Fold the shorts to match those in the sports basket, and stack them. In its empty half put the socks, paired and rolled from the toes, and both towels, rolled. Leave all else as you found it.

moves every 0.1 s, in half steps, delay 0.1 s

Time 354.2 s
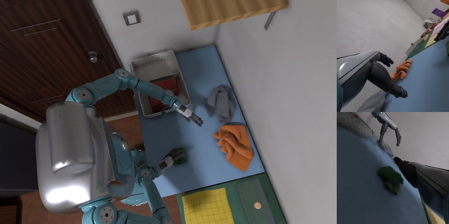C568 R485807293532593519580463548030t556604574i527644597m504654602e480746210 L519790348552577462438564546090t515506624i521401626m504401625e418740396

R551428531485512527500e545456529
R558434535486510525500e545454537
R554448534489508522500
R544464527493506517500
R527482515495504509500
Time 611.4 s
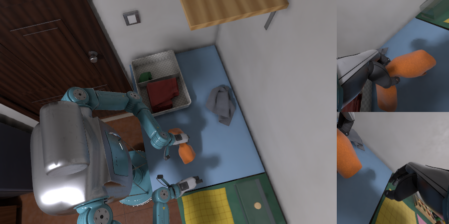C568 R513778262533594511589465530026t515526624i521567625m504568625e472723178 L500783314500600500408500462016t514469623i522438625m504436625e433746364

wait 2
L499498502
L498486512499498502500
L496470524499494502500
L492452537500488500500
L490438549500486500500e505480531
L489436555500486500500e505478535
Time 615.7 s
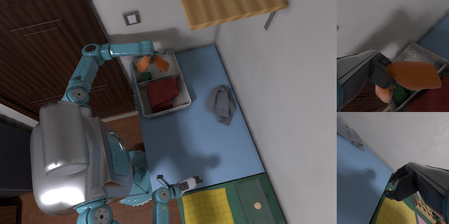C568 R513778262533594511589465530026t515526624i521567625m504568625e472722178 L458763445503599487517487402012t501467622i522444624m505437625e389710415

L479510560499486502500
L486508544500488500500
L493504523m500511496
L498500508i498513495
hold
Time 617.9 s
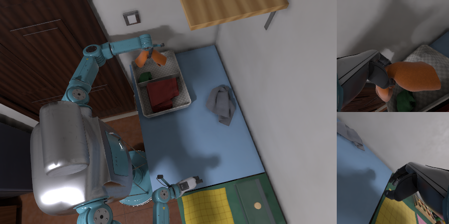C568 R513778262533594511589465530026t515526624i521567625m504568625e472722178 L454768458504599487527486405011t499467622i520446624m505437626e390711415

L497558503501498503500
L499560504501498503500
L501560503504498501500
L499556502
L497546503502498501500
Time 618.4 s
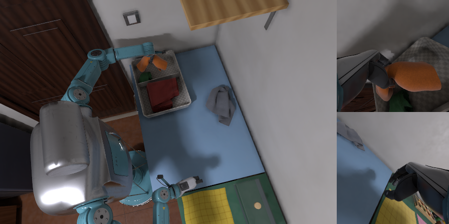C568 R513778262533594511589465530026t515526624i521567625m504568625e472722178 L454784458503599489528488405011t499467622i520446624m505437626e392717413

L499534502502498501500
L499518502
hold
hold
hold
hold
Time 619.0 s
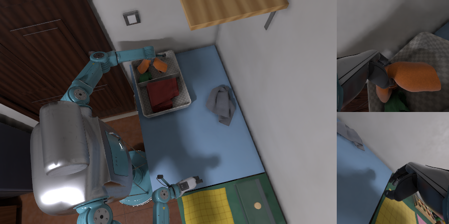C568 R513778262533594511589465530026t515526624i521567625m504568625e472722178 L454790459503599490528489405011t499467622i520446624m505437626e394720411

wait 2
L504502501
L508506502
L508508502502500501500
L507508504
L507508504502498501500
L507508504
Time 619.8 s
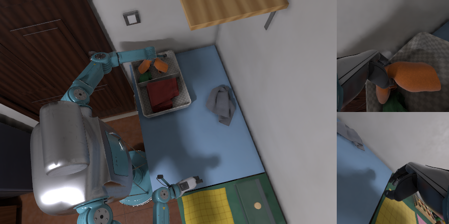C568 R513778262533594511589465530026t515526624i521567625m504568625e472722178 L455791460503600490528490404011t499467622i520446624m505437626e396721411

L507508504
L507508504502500501500
L506510502
L503510503504500501500
L503510503
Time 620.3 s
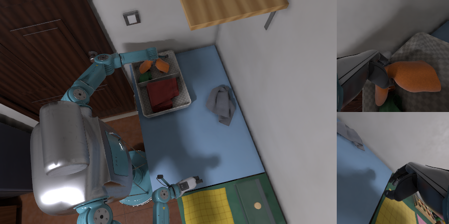C568 R513778262533594511589465530026t515526624i521567625m504568625e472722178 L457793461502600491528491404011t499467622i520446624m505437626e399723409

L503510503
L502512501
L497512501502498501500
L496512501
L496512501
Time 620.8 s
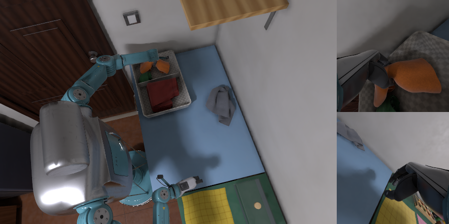C568 R513778262533594511589465530026t515526624i521567625m504568625e472722178 L457796461502600493528493404011t499467622i520446624m505437626e401724408

L496510499
L496510499
L494510498
L492510499
L492508499
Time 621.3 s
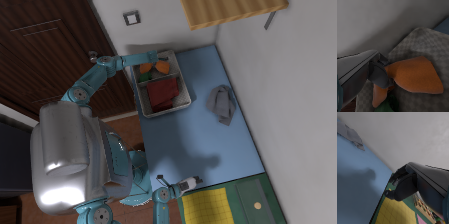C568 R513778262533594511589465530026t515526624i521567625m504568625e472722178 L456799461502600493528493404011t499467622i520445624m505437626e400726408

L494510498
L497510497
L497510497
L494510498
L495512496
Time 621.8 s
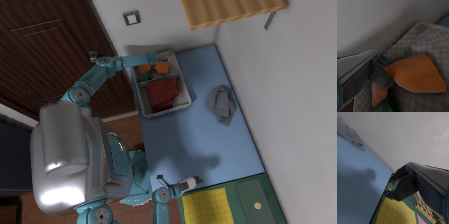C568 R513778262533594511589465530026t515526624i521567625m504568625e472722178 L455802461502600493528493404011t499467622i520445624m505437626e400726408

L495512496
L497510495
hold
hold
hold
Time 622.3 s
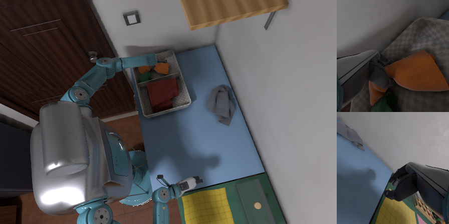C568 R513778262533594511589465530026t515526624i521567625m504568625e472722178 L454804460502600493528493404011t499467622i520445624m505437626e399727407

L506500500
L513500500
L518502497501500498500
L519502493
L514500488500502500500
L509500484500506500500m500513495
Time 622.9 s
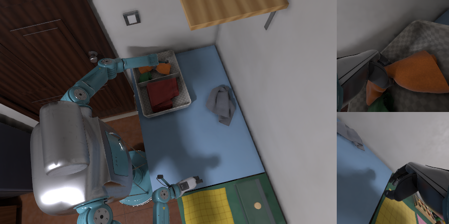C568 R513778262533594511589465530026t515526624i521567625m504568625e472722178 L457804459502600493528493404011t499467622i520445624m505437626e402728406

L507500479500508500500
L505500477500506500500
L505500478500504500500
L503500484500504500500
L503500490
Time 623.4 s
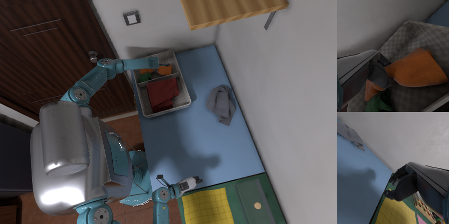C568 R513778262533594511589465530026t515526624i521567625m504568625e472722178 L459804454502600493522493403011t500467622i520445624m505436626e400728406

hold
hold
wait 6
Lt516486498i500503499m499504498
Lt515511503i501481502m499485500
Lt513530503i501466502m499477500
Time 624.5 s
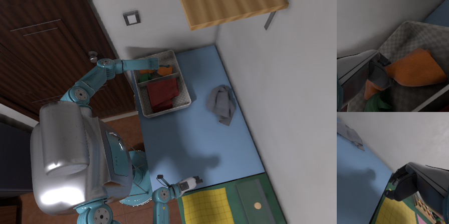C568 R513778262533594511589465530026t515526624i521567625m504568625e472722178 L459804453502600493522493403013t500467622i520443625m505435627e400728406

Lt513534501i500470500m499473498
Lt507531498i500473498m500478498
Lt503512499i500489499m500489499
Lt500502500m500497500
hold
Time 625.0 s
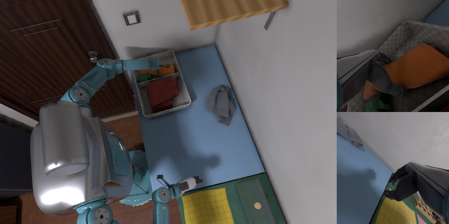C568 R513778262533594511589465530026t515526624i521567625m504568625e472722178 L459804453502600493522493403085t516504624i521404625m504404625e400728406

L500498500t499493501i500503500m500502500
Lt500490501i500506501m500504500
Lt500487501i500508501m500504500
L501500498t500492500i500505500
Lt500498500m500502500
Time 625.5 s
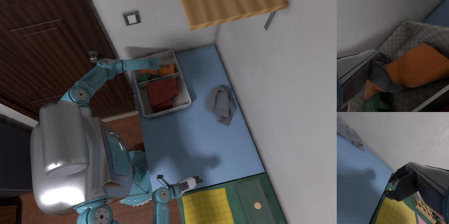C568 R513778262533594511589465530026t515526624i521567625m504568625e472722178 L459804453502600493522493403067t515492625i521411627m504408625e400728406

Lm500502500
Lm500503500
L501498498t500502499m500502500
Lt500502499i500499500m500501500
hold
